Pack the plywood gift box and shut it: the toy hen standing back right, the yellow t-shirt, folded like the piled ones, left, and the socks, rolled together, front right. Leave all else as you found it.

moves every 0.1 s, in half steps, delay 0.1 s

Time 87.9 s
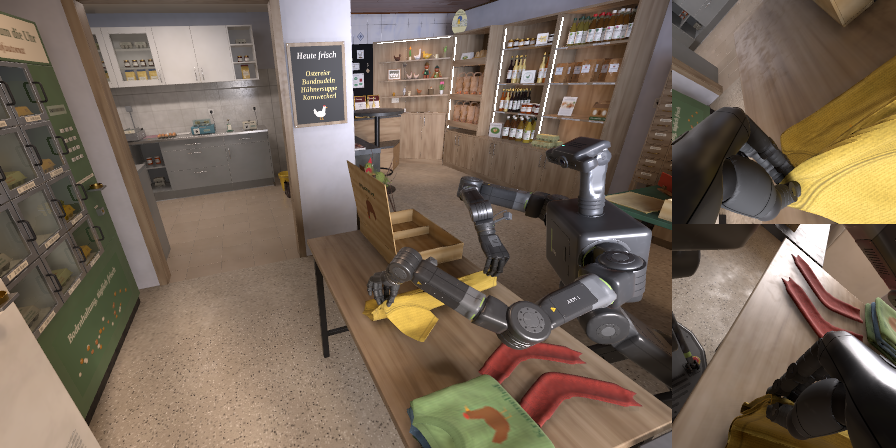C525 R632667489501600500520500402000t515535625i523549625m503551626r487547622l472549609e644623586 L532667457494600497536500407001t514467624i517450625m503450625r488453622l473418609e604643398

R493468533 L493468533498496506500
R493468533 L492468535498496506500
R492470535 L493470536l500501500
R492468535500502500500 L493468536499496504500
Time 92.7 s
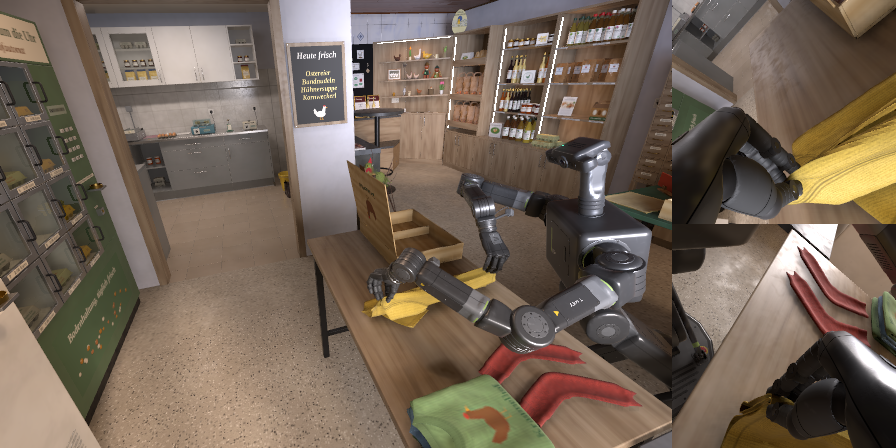C525 R632667487499600508521508403000t515535625i523549625m503551626r487547622l472549609e641620582 L532667456490599506536509407001t517467625i526453625m503450626r488453622l472431609e606647393

R511522478503500500500 L510524479504502498500i494511495
R509524476 L509524476504502498500l500501500
R508524478502500501500 L509522476l500501500
R510524479502498501500e485502477 L508522478501502498500m500509496
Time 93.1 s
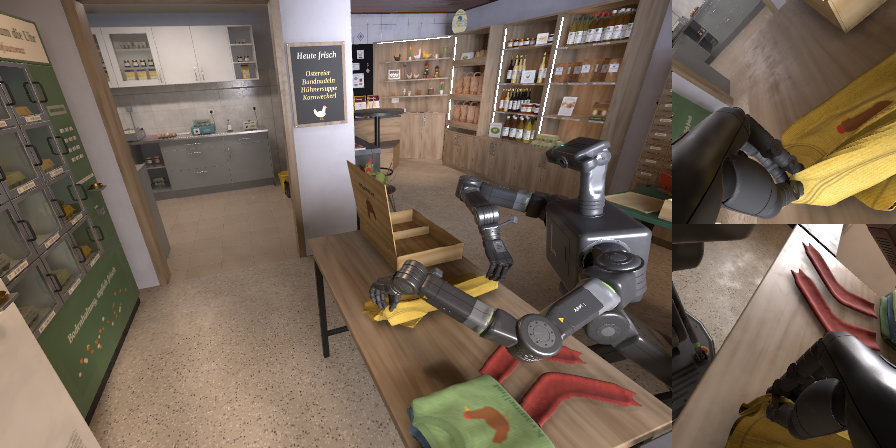C525 R634672483499600509522509403000t515535625i523549625m503551626r487547622l472549609e637621577 L534672451492599508534511407001t517467625i526453624m505450626r488453622l472432609e609650389

R511522478502498501500 L510522479503502497500l500501500
R509524476502498501500 L510522479l500501500
R508524478502498501500 L509522476504502498500
R508524478 L509522476l500501500
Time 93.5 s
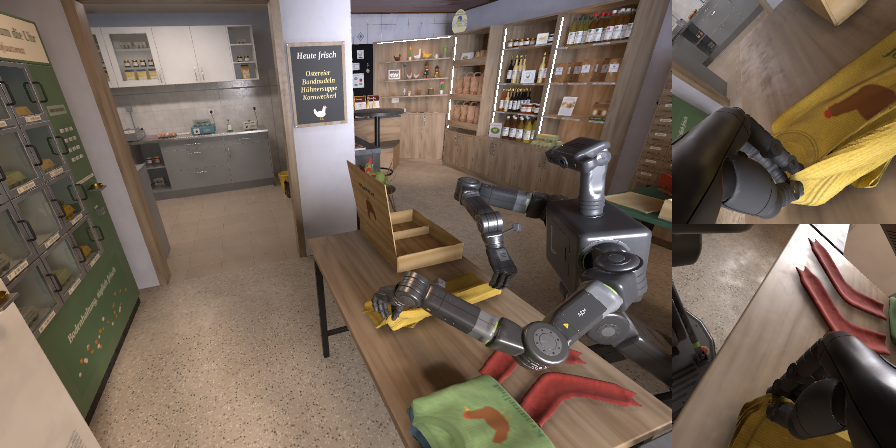C525 R635677478498599511523511403000t515535625i523549625m503551626r487547622l472549609e634622572 L535677447493599510534512406000t517468625i526453625m504451626r488453622l472433609e611652386

R508522478503500503500 L509522476504502498500l500502500
R509522476 L508522478
R510520479503498500500 L507520480
R507516485 L507516485501500498500l501502500
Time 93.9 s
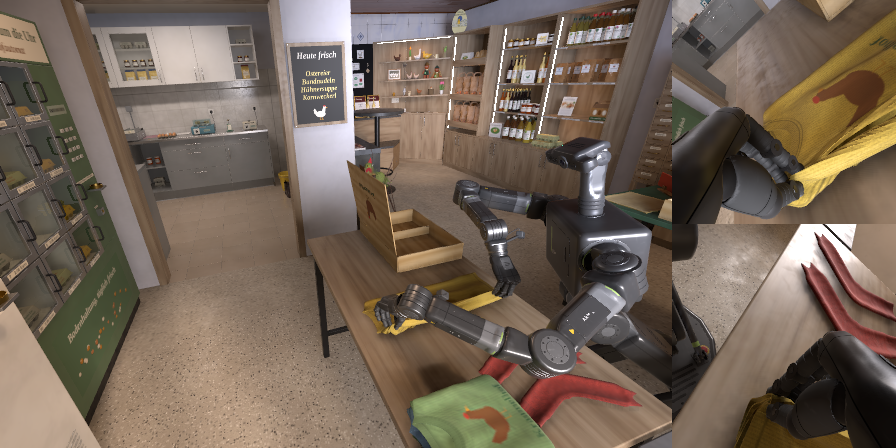C525 R637682473497599513523513404000t515535625i523549625m503551626r487547622l472549609e631623566 L537682442494599512533514406000t517468625i526453625m504451626r488453622l472435609e614655383

R505510491 L506508490
hold
Ll500501500
Ll500501500
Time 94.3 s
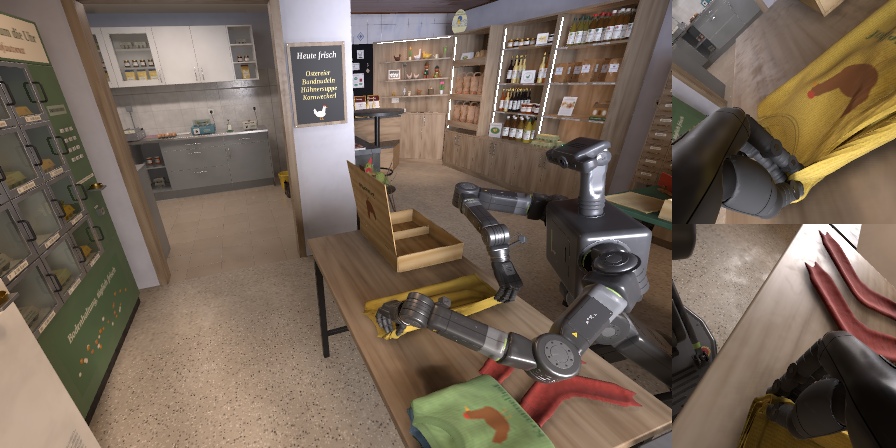C525 R637684472498599513524513404000t515535625i523549625m503551626r487547622l472549609e631624565 L537684440495599513533514407000t517468625i526453625m504451626r488453622l472436609e615656382

hold
Ll500502500
hold
L503496503
L502496504l501502500
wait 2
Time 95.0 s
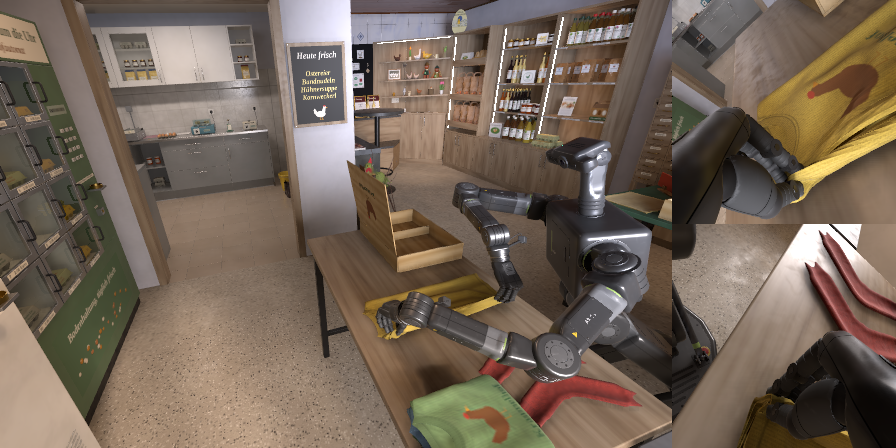C525 R637684472498599513524513404000t515535625i524549625m503551626r487547622l472549609e631624565 L537684440495599513533514407000t517468625i526453625m504451626r488453622l473439609e614656383

Ll500502499
L503496503502502501500
R503498500t502527489i496487494m501492496l500501500 L503496500l500501500
R503498497t501516494i498497498m501502498r499509501l497508502 L503498497500500500500t500484494i495501499m500498498r499491501l499494501
R504496495t500493499i500516502m501518500r498524502l497520503 L505498494t499505499i497484502m500483500r499476502l498484502
R505496494t500476500i499532501m501531501r498530501l499530501 L505496491t498521499i497466501m500466501r499470500l499480501
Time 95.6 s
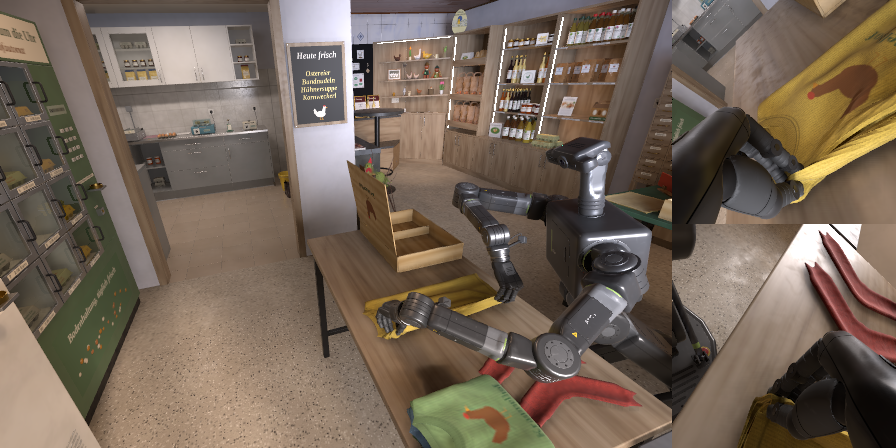C525 R637684471498599513524513404001t515536625i523551626m503554626r487552622l470553611e630624564 L537684440495599514532514406002t516467625i524452625m504448626r487448622l472437610e615656382

R506496492t500471500i500531499m501524500r500526499l502525499 L506494490t499526500i498469500m501472500r500472499
R505498491t500480500i498519499m500514499r502514498 L505494491t499519500i498482499m501486499r501484498l501488499e504492493
R504496493i499507499m500506499r502508498l503508498 L506496492t500507500i499491499m500495498l502493499
R505496494t500499500r501503499l501505498 L506496492
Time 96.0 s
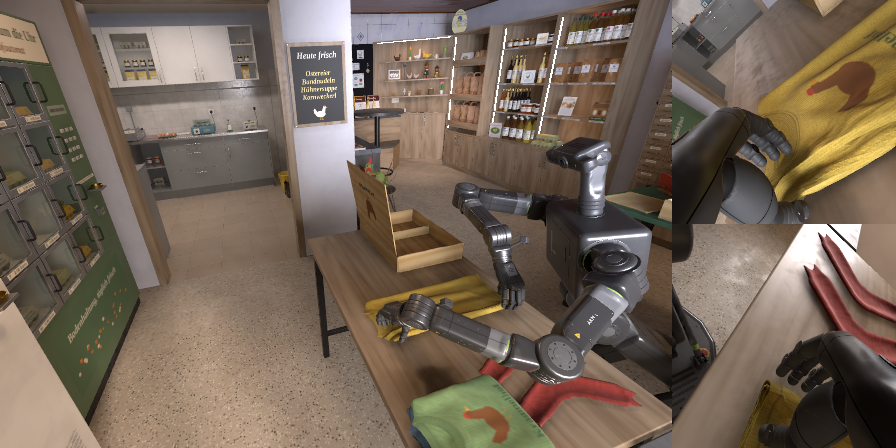C525 R638684469498599513524513404056t515510624i522582626m504581626r487581622l471582611e630623563 L538684438495599513532514406055t515490624i521421626m504419626r487417622l471417610e616655380

R505498494 L505496491
R504498493 L505496491i500499500m500499500
R504496493 L505494491
R505496494 L506496492
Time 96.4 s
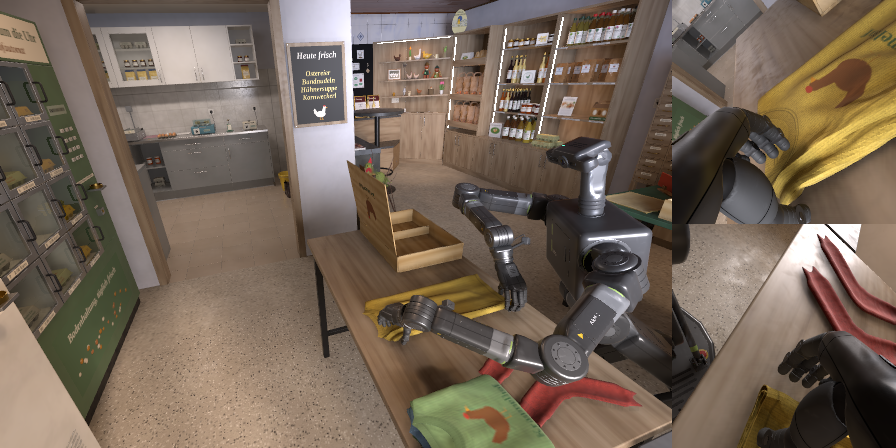C525 R638683468498599513524513404058t515510625i521583626m504583626r487584621l472586609e629623561 L539684436495599513532514406058t515490624i521416626m504417625r487416621l473414610e616655379

R505496494 L505494491
R505496494 L505496491
R504496493 L505494491
R504498493 L505496491
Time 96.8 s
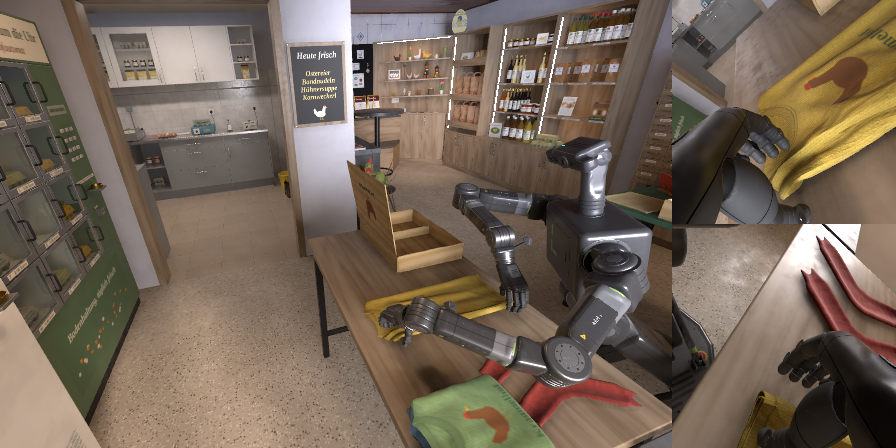C525 R639683466498599513524513404058t515510625i521583626m504583626r487584621l472586609e629623559 L539683434495599513532514406058t515490624i521416626m504417625r487416621l473414610e617654378

R504498493 L505496491
R505496494 L505496491
R505496494 L505494491
R505496494 L505494491
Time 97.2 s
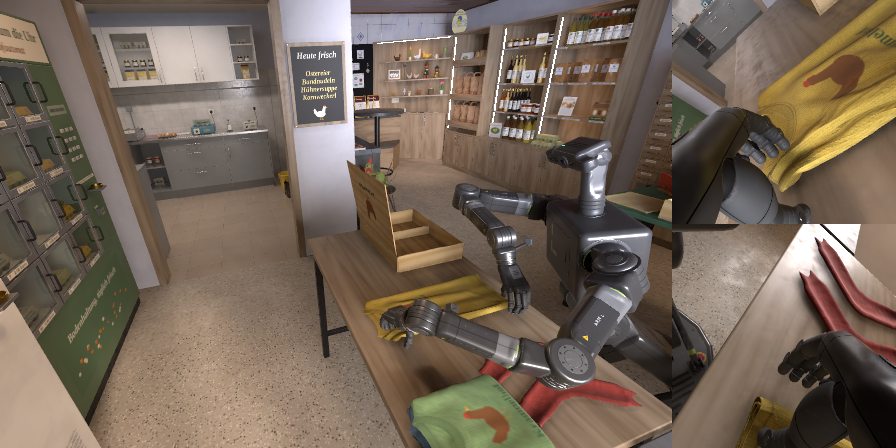C525 R639683465498599513524513404058t515510625i521583626m504583626r487584621l472586609e628623558 L540683432495599513532514406058t515490624i521416626m504417625r487416621l473414610e618654377

R505498494 L506496492
R504498495
hold
hold
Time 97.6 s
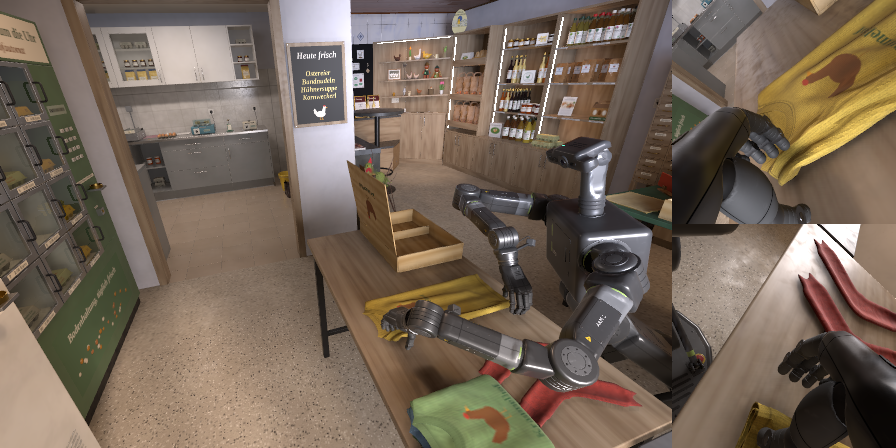C525 R640683463498599513524513404058t515510625i521583626m504583626r487584621l472586609e628623557 L540683430495599513532514406058t515490624i521416626m504417625r487416621l473414610e619654376

hold
R499472504499506502500t500495500i500505500m500505500r500505500l501502501e505476507 L507472495498494499500t500505500i500495500m500495500r500495500l500496499
R495444506496512502500 L513444490496486499500
R490422512493520502500 L520422488493478496500
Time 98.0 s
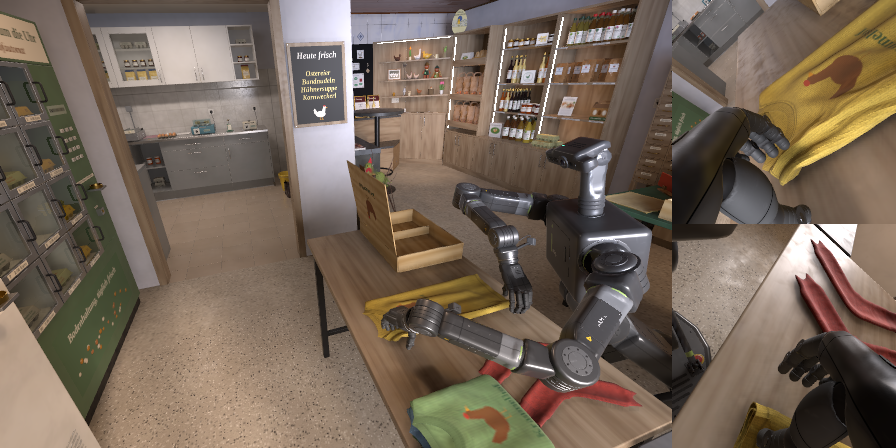C525 R639678464498599512520512403065t515507625i521587626m504587626r487587621l473588609e629619558 L541678429495599512536513408065t515493625i521413626m504413625r487413621l473411609e619652374

R485422518492524501500l500502499 L525422495491474495500
R474432525493530499500 L527432502495470493500
R466446531493532496500 L529444506499468494500
R459456536494534495500e527478546 L533456507501468493500
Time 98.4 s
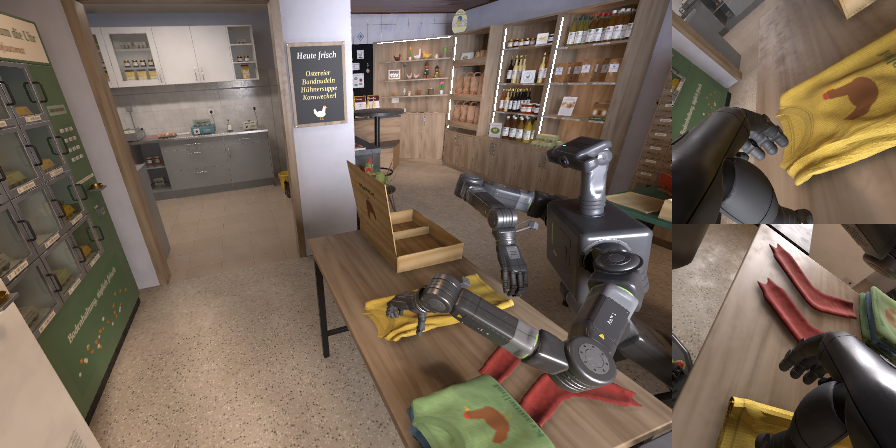C525 R634665468500600507502507400068t515505625i521588626m504588626r487588621l473587610e633613566 L546665429497600508554508416068t515495624i521412626m504412625r487411621l473411609e622647370

R454460542494534495500 L536458510501466493500
R449462549495534496500 L539462512501466493500
R445466553495534496500 L541464513501466493500
R439470554495534496500 L544470513501466493500
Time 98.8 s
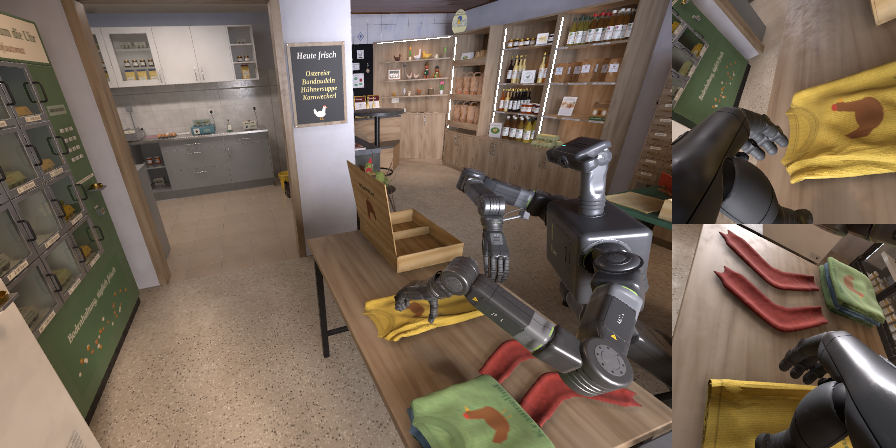C525 R624657477505600503478504402068t515505625i521588626m504588626r487588621l473587610e639610576 L553658430500600508572506431068t515495624i521412626m504412625r487411621l473411609e625644366

R438474552494534495500 L545474514501466493500e513480485
R439480548495534496500 L545478512501466493500
R439482545494534498500 L547478513501466493500
R441486539494534498500e517494520 L548484514502466494500
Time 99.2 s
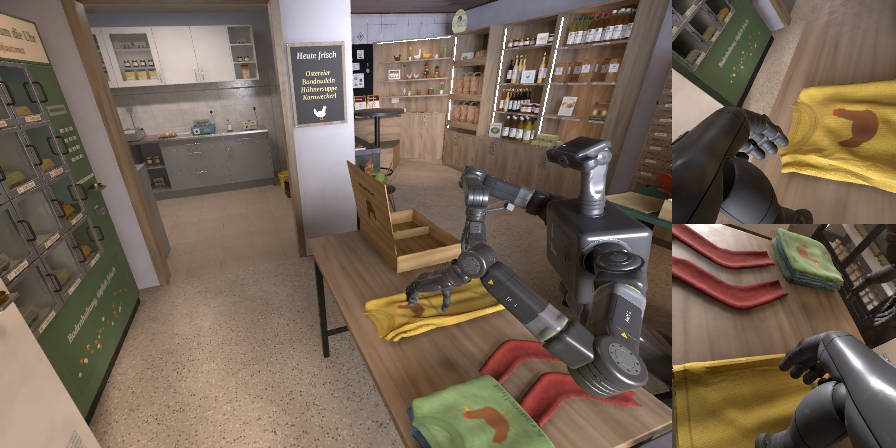C525 R611653486508600497456501410068t515505625i521588626m504588626r487588621l473587610e644611583 L562653433503600509587502450068t515495624i521412626m504412625r487411621l473411609e628640363

R443488533494534498500 L546488517504468495500
R443488528496534499500 L544490519505466497500
R443488525496534499500 L546488520506466499500
R441490521494534498500 L546490526504466501500
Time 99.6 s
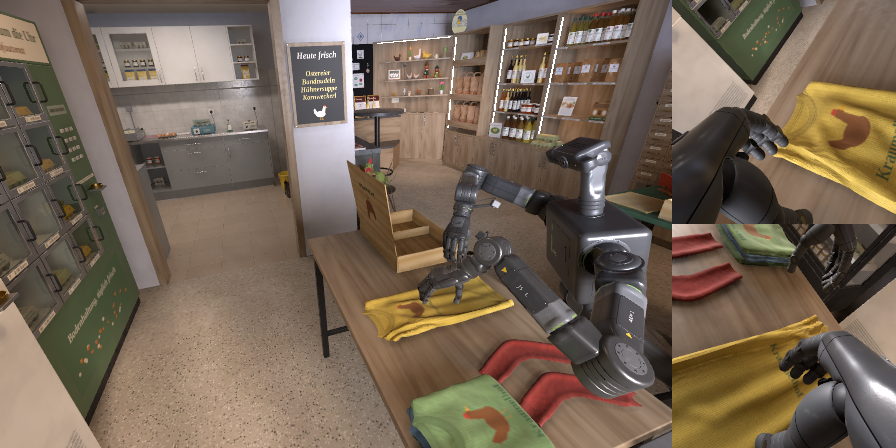C525 R599651492508599492436499423068t515505625i521588626m504588626r487588621l473587610e646610585 L571652436502599513596502472068t515495624i521412626m504412625r487411621l473411609e628639362

R441492521494534498500 L548492530504466501500
R439492517494534501500e495488488 L549492535506466499500
R437492516494534501500e493488486 L549492538506466499500
R437492513494534501500e490486481 L549494538506466499500
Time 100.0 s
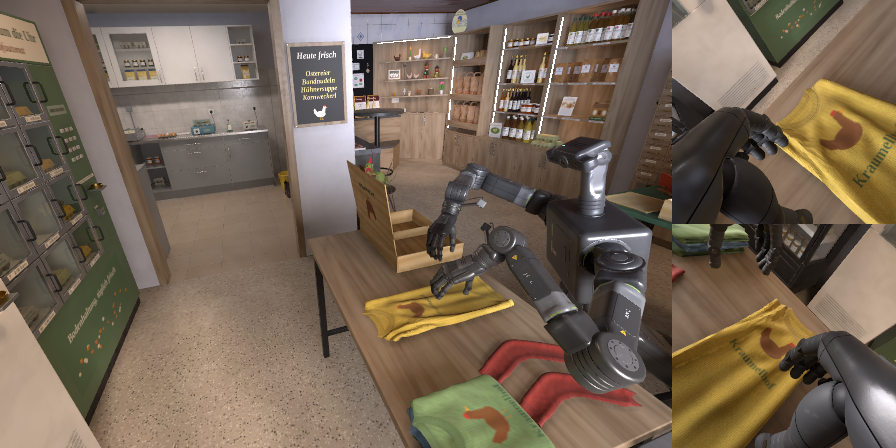C525 R586650495507599486420497440068t515505625i521588626m504588626r487588621l473587610e645608583 L580650443498599516600503495068t515495624i521412626m504412625r487411621l473411609e625638365

R439498511496534499500 L548498540504468501500e459488539
R448496509497528500500 L538496532504474501500e469476531
R465496505497520500500 L531494526503480500500e476472522
R482496503 L520496514e487482513
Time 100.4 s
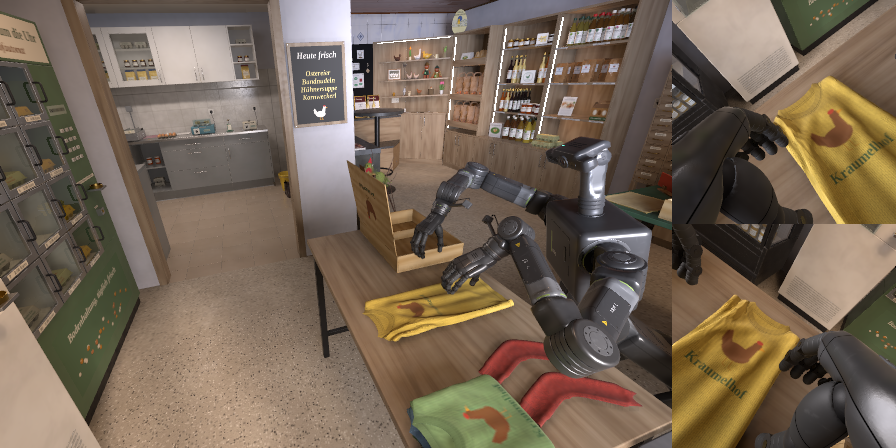C525 R575650496505598482410496457068t515505625i521588626m504588626r487588621l473587610e642606579 L587650449494598518599504514068t515495624i521412626m504412625r487411621l473411609e618635372

L509496508500496500500
R502498501500500500500
L502498501
hold
R503504500 L500504503
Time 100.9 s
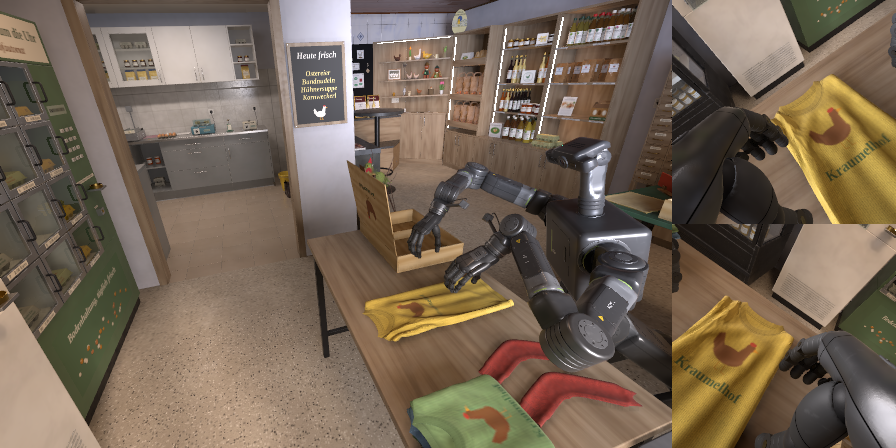C525 R574649496504598482409496458068t515505625i521588626m504588626r487588621l473587610e642606578 L588650450493598518599504516068t515495624i521412626m504412625r487411621l473411609e617634372

R502516494 L499516507e504494495
R499532489500502500500 L497532510e505498494
R497544485 L495542512500498500500e501508498
R498552483 L496550515e497522503
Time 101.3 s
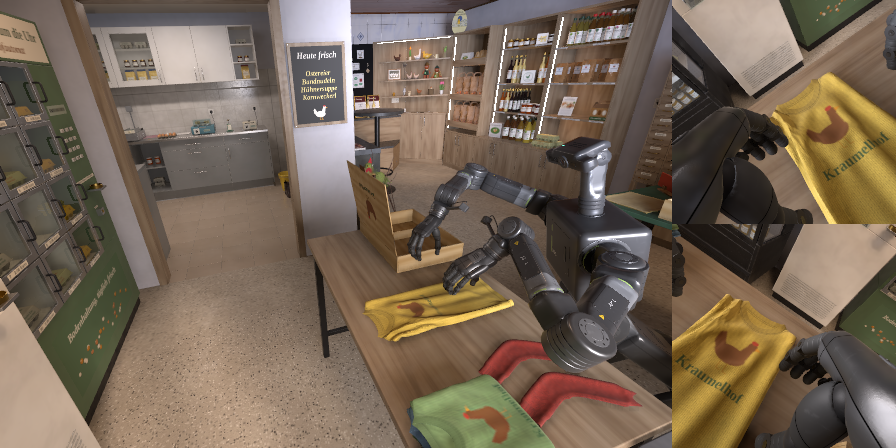C525 R574654494504598482409496459068t515505625i521588626m504588626r487588621l473587610e640608577 L587654451494598518599503516068t515495624i521412626m504412625r487411621l473411609e618634372

R500554484 L496552515
R502554488500502500500 L497552513
R502552491 L499552510
R504554493 L501554508500498500500
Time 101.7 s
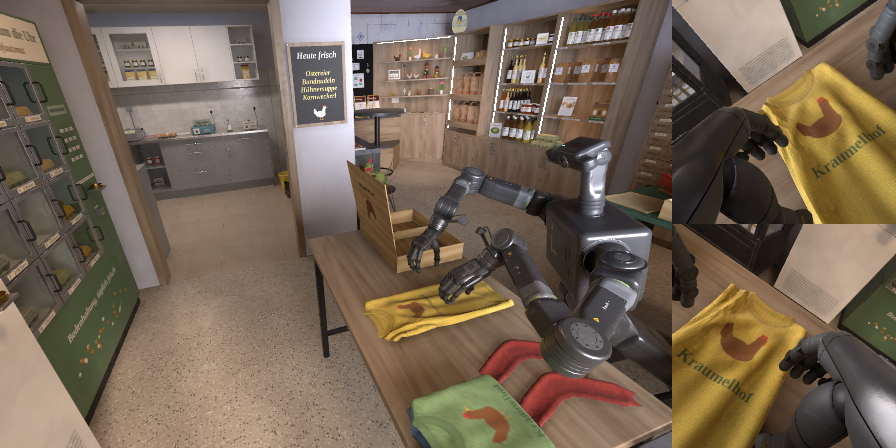C525 R574665491504598482409497460068t515505625i521588626m504588626r487588621l473587610e638613576 L586665454494598518598503517068t515495624i521412626m504412625r487411621l473411609e618639373

R502554494 L499552507
R503554497 L501554506
R501554498e493526496 L501552506
R503548500e496522499 L502548504
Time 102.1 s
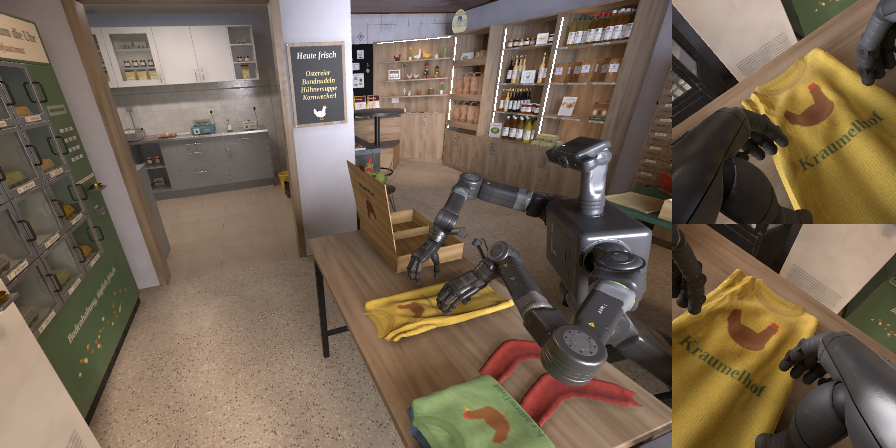C525 R574676490504598482408497460068t515505625i521588626m504588626r487588621l473587610e636619575 L586677455494598518598503518068t515495624i521412626m504412625r487411621l473411609e619645373

R503538500e495518496 L502536501
R503524500 L503522500
L502508501
hold
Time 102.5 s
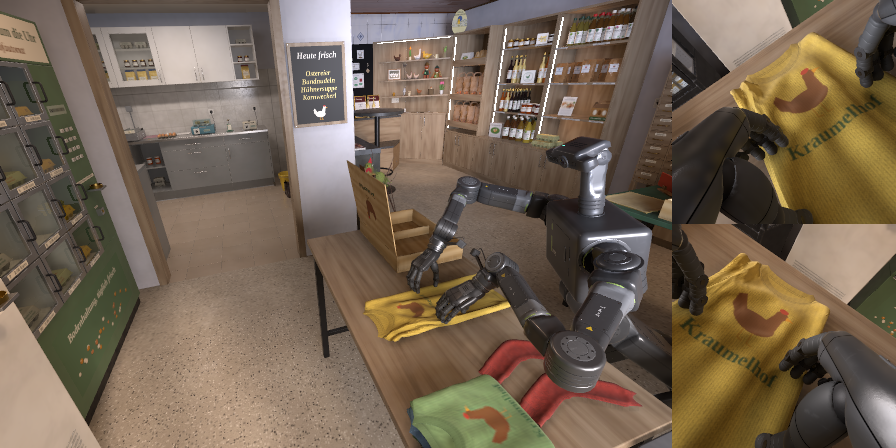C525 R574683490504598482408497460068t515505625i521588626m504588626r487588621l473587610e636621574 L586683455494598518598503518068t515495624i521412626m504412625r487411621l473411609e620647372

L503498503
R503498503
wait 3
R502500501 L502500501
R503504500 L502504501
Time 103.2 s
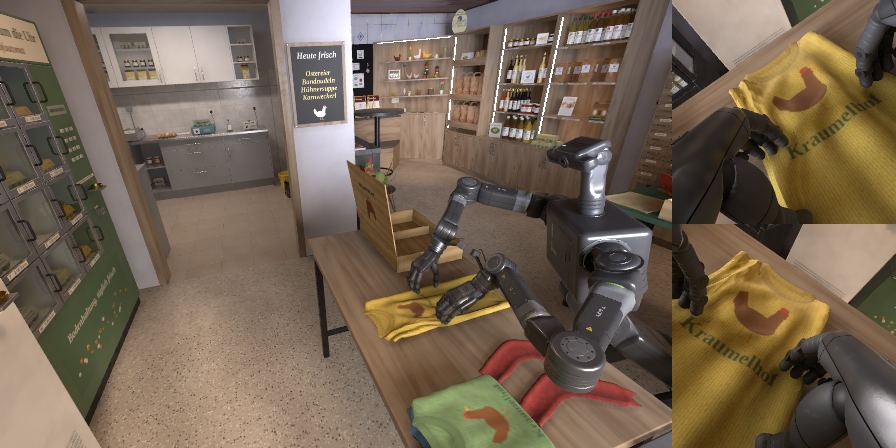C525 R574684490504598482408497460068t515505625i521588626m504588626r487588621l473587610e636622574 L586684455494598518598503518068t515495624i521412626m504412625r487411621l473411609e620647372

R501506498 L502506501
R501506498 L500506503
R503506500 L500504503
R503506500 L502506504
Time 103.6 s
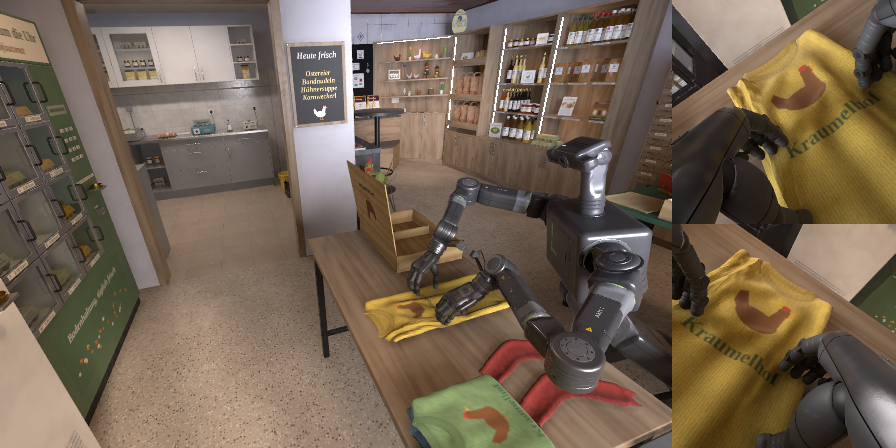C525 R574685489504598482408497460068t515505625i521588626m504588626r487588621l473587610e635623574 L585685455494598518598503518068t515495624i521412626m504412625r487411621l473411609e620648373

R503506500 L503506503
R503506500 L503506503
R503506500498502499500 L502506501
R503506500 Lm500499501
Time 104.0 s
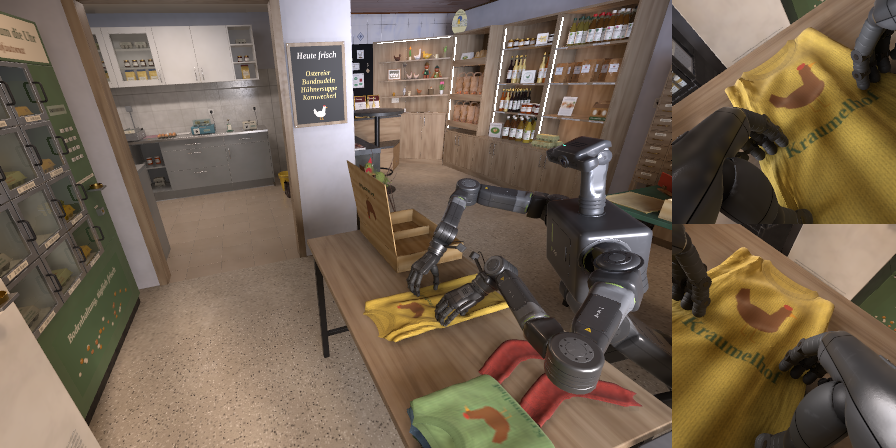C525 R574686489504598482408496460068t515505624i521588626m504588625r487588621l473587610e635623574 L585686455493598518598503518068t515495624i521412626m504412625r487411621l473411609e620649373

L502506501500500500500
R503506500 Lt501500500
Rt501501500
hold
Rm500501500
hold
Rt502501500 Lm500498501
Rt501505500i500496500m500495500r500495500l499499499 L503504503t501495500i500504500m500505500r500505500l500507501
Rl499499499 Lt500495500
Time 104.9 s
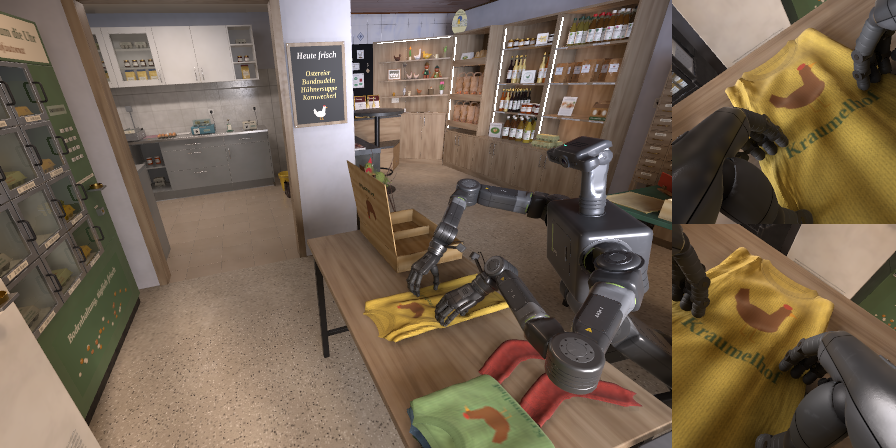C525 R574686489504598481408497461068t515505624i521588626m504588625r487588621l473587610e635624574 L585686455493598518598504518068t515495624i521412626m504412625r487411621l473411609e620649373

Rt500506500r500495500l499500499 Lt500495500i500504500r500505500
Rt500506500i500496499m500495500r500495500 L502504501t500494500i500504500m500505500r500505500l500504500
R504506501r500495500l499503498 Li500504500m500505500r500505500
Rt500506500i500495500m500495500r500495500l499504498 Lt500494500i500505500r500505500l500503500
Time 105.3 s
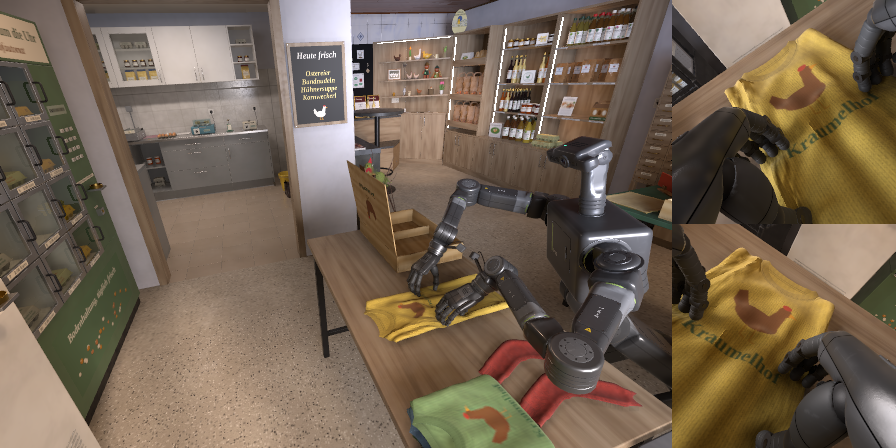C525 R574686489504598481408497461059t515509624i521582625m504584625r487582621l473583611e635624574 L585686456493598518598504518059t515491624i521417626m504416625r487418621l473419610e620649373

R503506500500500500500i500495500m500495500r500495500l499508498 Lt500495500i500505500m500505500r500505500l500503500
Rt500506500i500495500r500495500 Lt500495500i500505500r500505500l500503500
Ri500495500m500496500r500495500 Lt500495500i500505500m500504501r500505500l500503500
Rt500505500i500496500m500496500r500495500 Lt500495500i500505500m500504501r500505500l500503500
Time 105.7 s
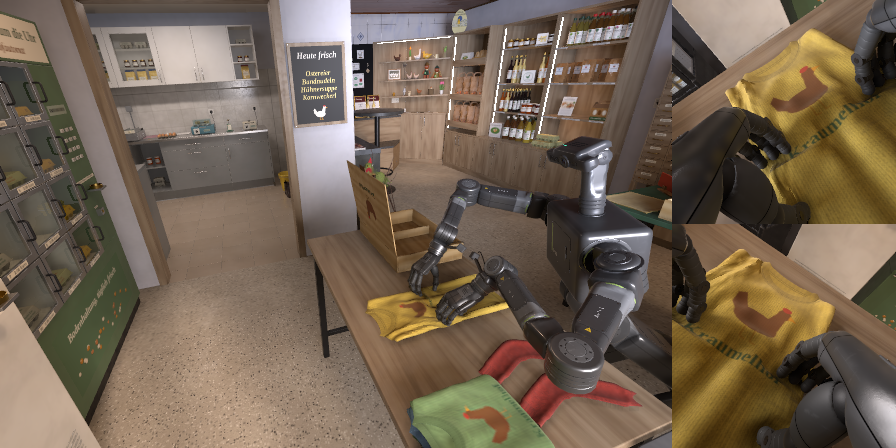C525 R574686489504598481408496461051t516512624i521577625m504579625r487576622l472589609e635624574 L585686456493598518598504518051t515488624i521423626m504420625r487425622l472423610e620649373

Rt499505500i500496500r500495500 L502506501t500495500i500506499m500504500r500505500l500504500
R503508503t499505500i500496500m500496501r500495500 Lt500495500i500506500m500505500r500505500l500504500
Rt499505500i500496500m500496501r500495500 L504506501t500495500i500505500m500505500r500505500l500504500
Ri500496500r500495500 Li500504500r500505500l500504500
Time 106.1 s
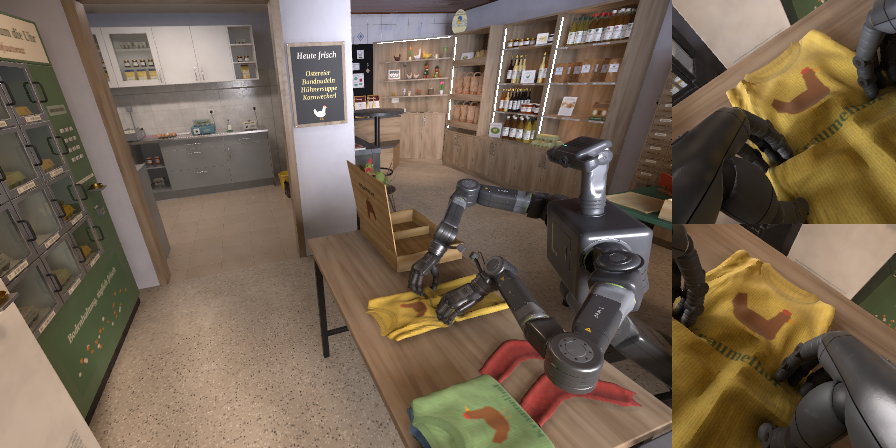C525 R574686489504598481408496460044t516515624i521572625m504576625r487570622l472590609e635624574 L585686456493598518598504518042t516484624i521430625m504423625r487431622l472427610e620649373

Rt499505500i500496500m500495500r500495500 Lt499495500i500505500m500504500r500505500l500505500
Ri500496500m500495500r500495500 Lt499495500i500505500m500504500r500505500l500505500
R503506503t499505500i500496500r500495500 Lt499495500i500505500m500504500r500505500l500505500
Rt499505500i500496500m500496500r500495500 Lt500494500i500505500m500504501r500505500l500506500
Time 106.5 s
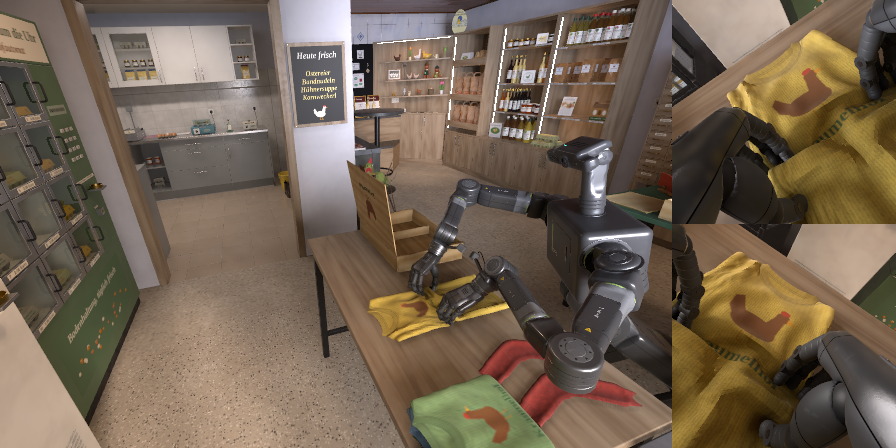C525 R574686489504598481408496460037t516517624i521567625m504571625r487564622l472590609e635624574 L585686456493598518598504518034t515480624i521435626m504427625r487437622l472433610e620649373

Ri500496500m500496500r500495500 Lt500494500i500506500m500504501r500505500l500506500
R502508501t500505500i500496500m500496500r500495500 Lt500494500i500506500m500504501r500505500l500506500
Rt500506500i500496500m500496500r500495500 L503504500t499493500i500506500m500505501r500505500l500506500
Ri500496500m500496501r500495500 Lt499493499i500507499m500505500r500505500l501506500
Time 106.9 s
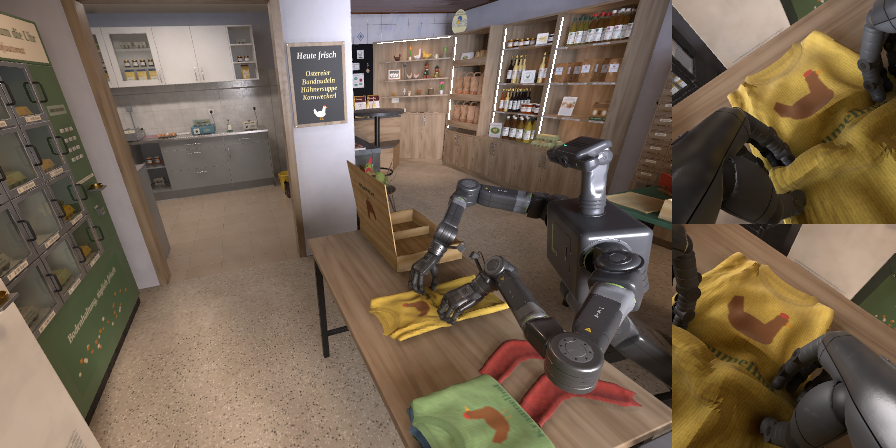C525 R574686489504598481408496461029t516520625i521562625m504567625r487558622l472590609e635624574 L585686456493598518598504518024t516476625i521441626m504431625r487443622l472440610e620649373

R503506503t499506500i500495500m500496501r500495500 L503506500t499493499i500507499m500505500r500505500l501506500
Rt499506499i500495500m500496500r500495500 Lt500493499i500507499m500505500r500505500l500506500
Rt499506500i500495500m500495500r500495500 Lt500494500r500506500l500506499
Rt499506500i500495500m500495500r500495500 Lt500493500i500506499m499504501
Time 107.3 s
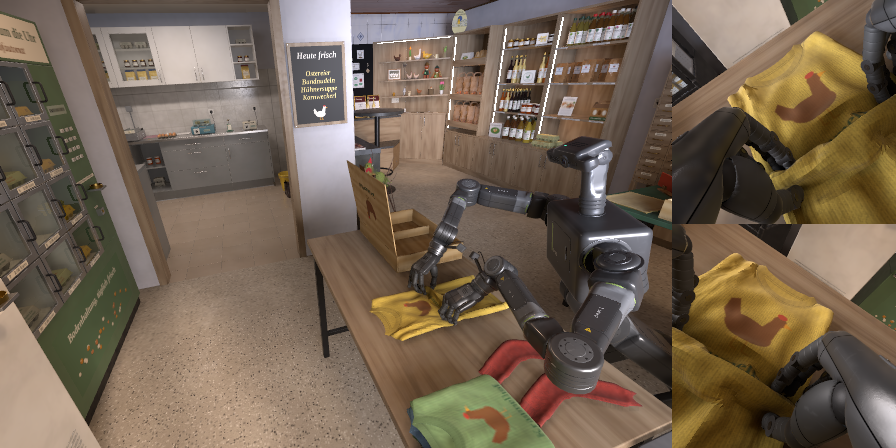C525 R574686489504598481408496460019t516525625i521557625m504563625r487552622l472590609e635624574 L585686456493598518598504518014t515471625i521447626m505437625r487449622l472448610e620649373

Ri500495500 Lt500498499i500506498m499504500
Rt499507499i500494499m499496500 Lm500505500
Rt499507499i500494499m499496500 L503506500i499502499m500505500
Rt499508499m500496500 Lm500505500
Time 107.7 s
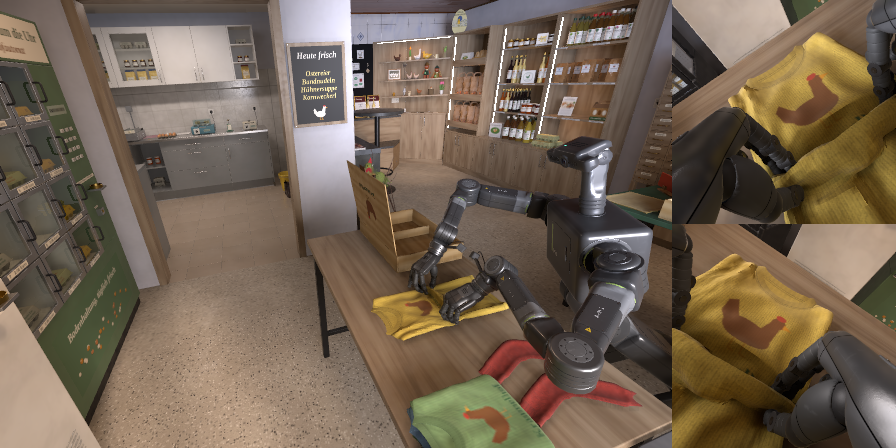C525 R574686489504598481408496460011t515529625i521551626m504558625r487548622l472590609e635624574 L585686456493598518598504518012t515472625i522449625m504441625r487452622l472451609e620649373

R503508503t500502500i499496499m500496501 Lt500491499i499503499m500500499r500498500l500497500
Rm500495500 L504506501t501480495i499509497m500502499
Rt500505499i499498499m500500499 Lt502470490i499514494m500505498l500498500
Rt501516495i499493497m500498498 Lt503469488i498517493m500507498
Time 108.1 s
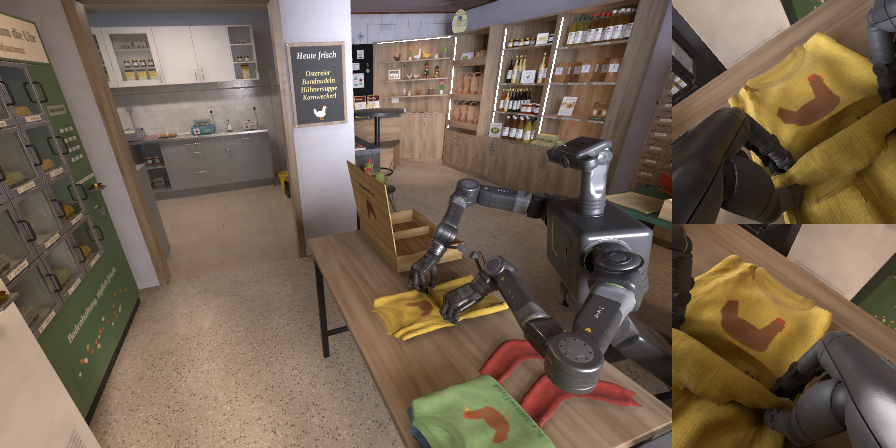C525 R574686489504598481408496460008t516529625i521549625m504555625r487547622l472590609e635624574 L585686456493598518598504518008t516468624i521449626m504442624r487451622l472449609e620649373

Rt502526491i499487495m501496498l501499500 Lr500501500l500502500
R503506503t503533487i498484493m501493498 L502506501t502471488i495518492m501507498r500502500
Rl500499500 Lt502470487i496519491r500503499l500502500
R503506500m500495498l500498501 Lm501507497
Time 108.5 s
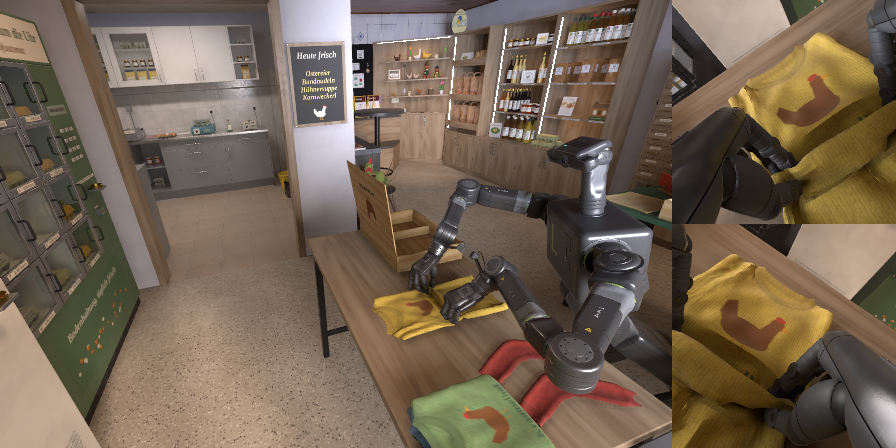C525 R574686489504598481408496461004t516532625i523548625m505553624r487547622l473589609e635624574 L585686456493598518598504518005t516467624i523449626m504445624r487451622l472450609e620649373

Li497520491
Rt502532487 L503506500
Ri496483492m500495498l500501500
hold
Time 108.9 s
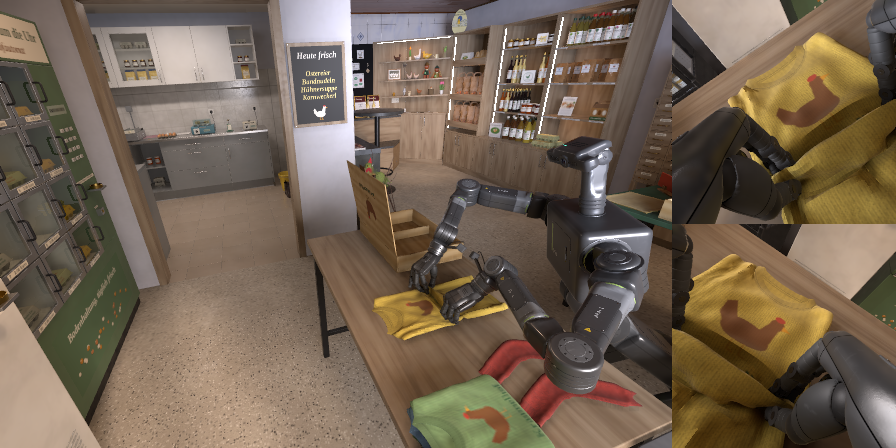C525 R574686489504598481408496461003t516532625i522549625m504553624r488547622l472588610e635624574 L585686456493598518598504518004t515466624i520448626m505446624r487452622l472451609e620649373

Li499521491
hold
R503508500 Lm500506498
hold
R503506500
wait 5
L502506501
hold
hold
R504506498
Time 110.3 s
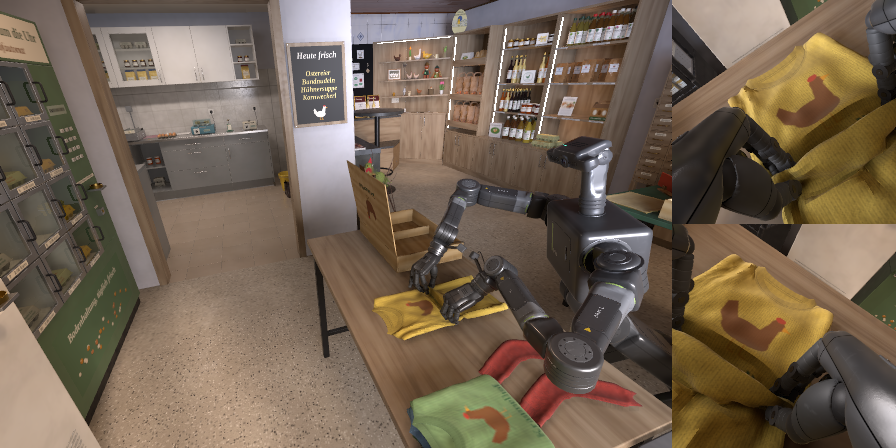C525 R574686489504598481408496461003t516532625i522549625m504553624r488547622l472588610e635624574 L585686456493598518598504518004t515466624i521448626m504446624r487452622l472451609e619649373

hold
hold
hold
L503504500
R503508500
L503506500
Lt503469487
R503506500
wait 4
Lm500506497
hold
hold
hold
R504496498500498500500 L502494501
R506484499502498501500 L500484500497502500500
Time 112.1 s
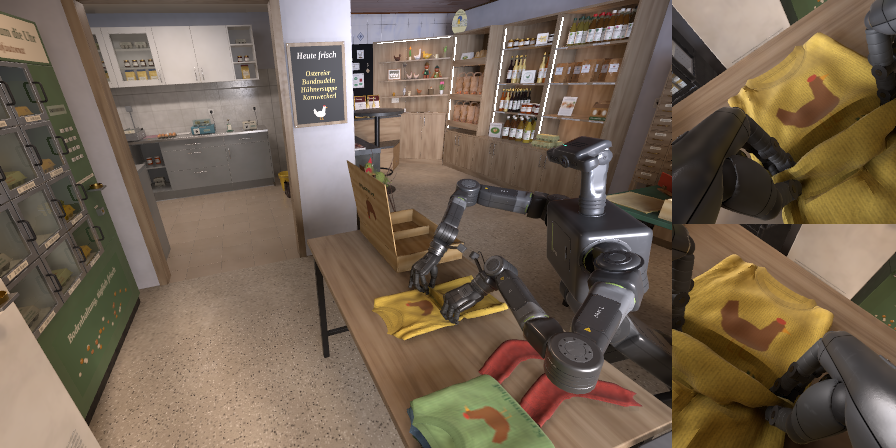C525 R574686489504598481408496461003t516532625i522549625m504553624r488547622l472588610e635624574 L585686456493598518598504518004t515466624i521448626m504446624r487452622l472451609e619649373

R504470501500498503500 L500468500
R506458502500498503500m500494497 L501456498497502503500
R506452502501496506500 L501450498497502503500
R504450501501496506500 L500452500497502503500
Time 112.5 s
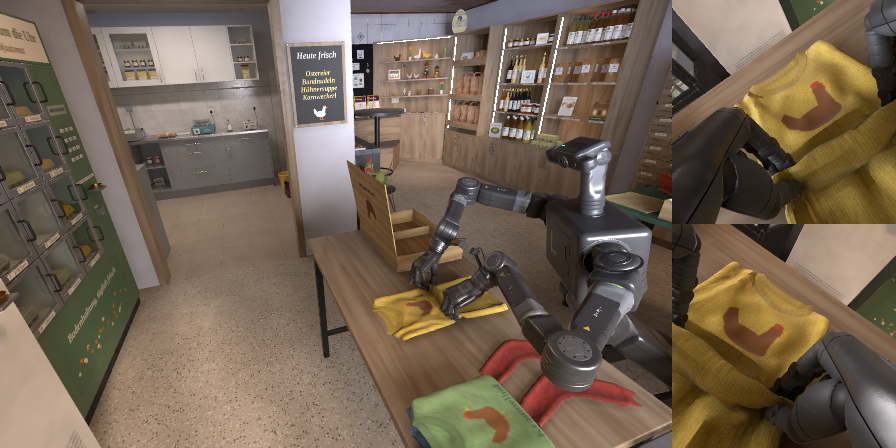C525 R575680489503598482409495459003t516533625i522550625m504553624r488547622l472588610e636620575 L585680456492598517598505517004t515466624i521448626m504446624r487452622l472451609e618646374

R502452501501496506500 L499454502496504505500
R500452503499496504500e506474502 L499454502496504505500
R500454503501496506500 L502452501496504505500
R502452501 L502452501496504505500
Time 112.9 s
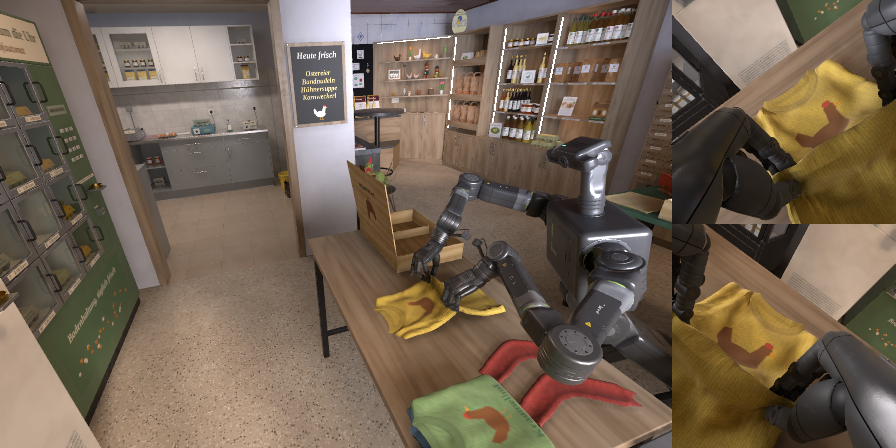C525 R574671489500598482410492457003t516533625i522550625m503553624r488547622l472588610e637615576 L584671455490598515599508514004t516466624i521448626m504446624r487452622l472451609e616642375

R503454500501496506500 L502452501e493474505
R502452501 L502452501496502505500e492472504
R500452500499496507500 L502452501498502506500
R500454500 L502456501498504506500
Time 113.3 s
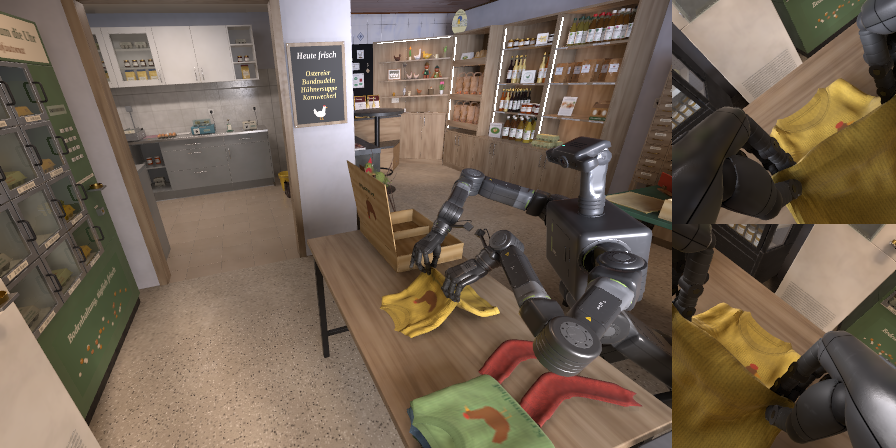C525 R574662489497598482412489455003t516533625i522550626m503553624r488547622l472588610e639611576 L584662455487598513599511512004t516466624i521448626m504446624r487452622l472451609e615637376

R502454501501496506500 L502454501496504505500
R502452501501496506500 L502452501496504505500
R503454503499496507500 L503452503496504505500
R503454503498496506500 L502454501498504506500e499468502
